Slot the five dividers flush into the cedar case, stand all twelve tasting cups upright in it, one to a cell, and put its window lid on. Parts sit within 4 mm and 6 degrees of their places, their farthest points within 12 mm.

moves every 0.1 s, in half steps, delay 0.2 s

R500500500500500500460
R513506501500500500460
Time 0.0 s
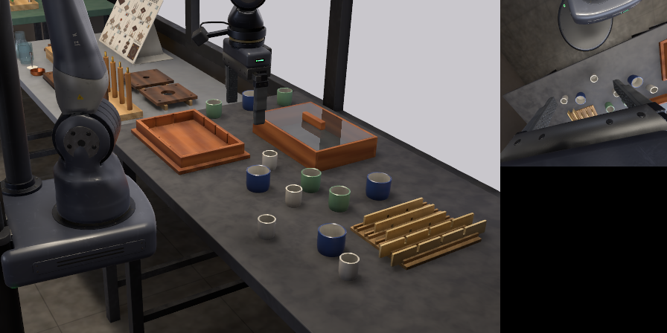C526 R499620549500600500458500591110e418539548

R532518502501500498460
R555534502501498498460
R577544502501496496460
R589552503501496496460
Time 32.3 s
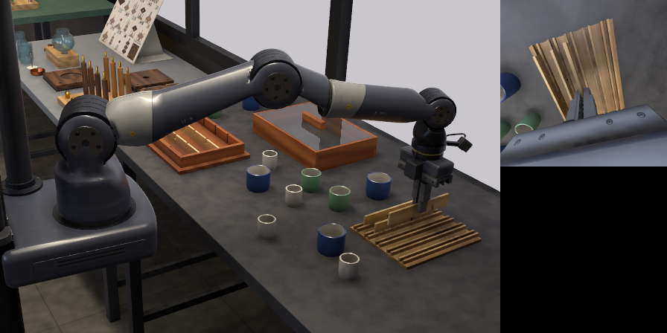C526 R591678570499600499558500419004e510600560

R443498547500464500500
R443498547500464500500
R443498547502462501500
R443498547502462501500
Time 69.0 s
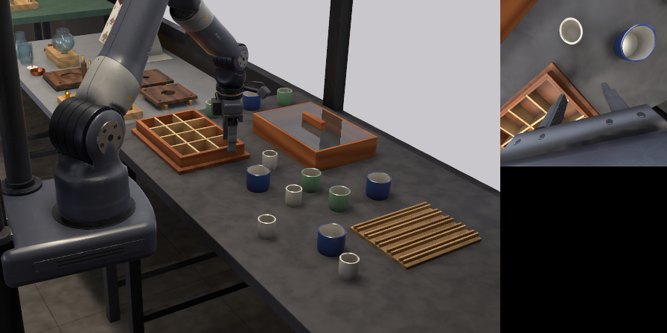C526 R496680638499600501513501401068e461559594

R556498423500514500500
R540498441501512498500
R526500461499508497500
R512500481
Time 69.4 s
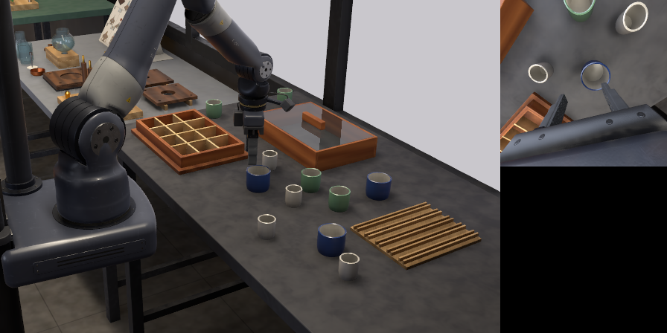C526 R508680622499600501502501400068e466558586

hold
R500498500500500500500
hold
hold
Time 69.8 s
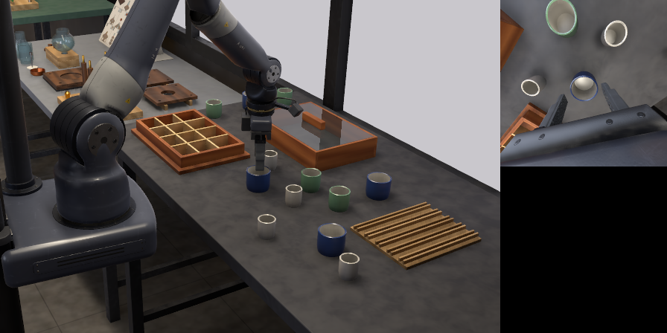C526 R509680620500600500501500400068e467558585

R499500497
R497510497
R497526497
R497536497
R497536497
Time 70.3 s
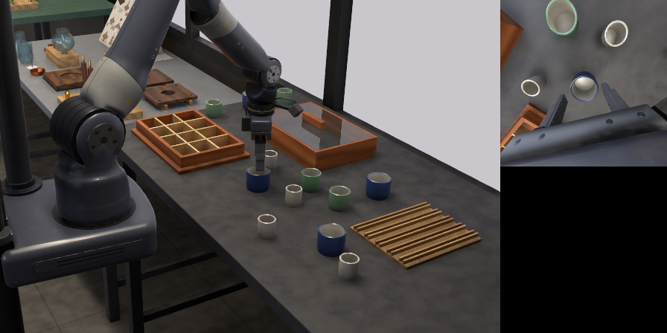C526 R509682620500600500500500400068e468559586

R499528497
R498516499
R498506499
hold
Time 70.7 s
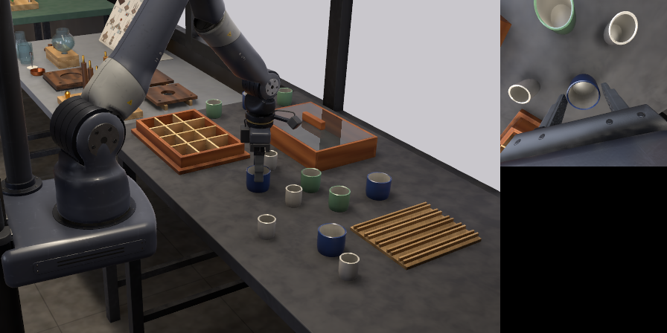C526 R509689620500600500500500400068e471562588

hold
R501498498500500500480
hold
hold
